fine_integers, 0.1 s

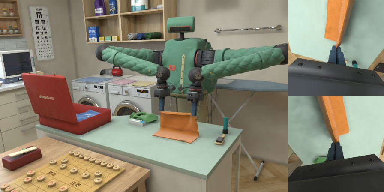R 661 164 942, 14 0 -99, 99 0 14, 3. L 660 372 941, 14 0 -99, -99 0 -14, 4. Base. Camera 1869 917 1375, -79 -57 -24, -58 82 -5
66121,16362,94166,21489,21522,1534,340,66044,37175,94149,-21488,21496,-1584,356,0,0,0

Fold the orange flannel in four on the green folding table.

64123,16333,92917,21474,21511,1495,155,64134,37256,92876,-21489,21494,-1553,0,-8,18,4
